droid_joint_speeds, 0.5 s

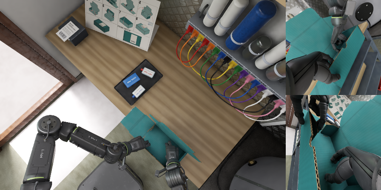R joints 62 32 -85 95 46 -46 28, 537 -26 16, 6 1 -100, 72 69 4, 37, tips 13 14 104, 20 64 105, 6 64 105, -8 34 55, -18 33 50. L joints 50 51 -80 124 16 -54 60, 465 92 47, 20 -10 -97, -87 45 -23, 21, tips 14 -26 105, 20 -70 105, 5 -49 106, -9 -35 48, -19 -35 44. Torso joints 707. Base. Camera 492 119 1059, 16 15 -98, 70 -72 0

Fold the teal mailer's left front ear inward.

[0.00, 0.00, 0.00, 0.00, 0.00, 0.00, 0.00, 0.56, 0.000, 0.000, 0.000, 0.000, 0.000, 0.000, 0.000, 0.000, 0.000, 0.000, 0.000, 0.000, 0.000, 0.000, 0.000, 0.25, 0.06, 0.10, 0.10, 0.44, -0.08, -0.22, 0.14, -0.004, 0.061, -0.004, 0.000, -0.036, -0.002, 0.000, -0.057, -0.001, 0.000, 0.002, 0.011, 0.001, 0.004, 0.006, 0.000, 0.000, 0.000, 0.000]
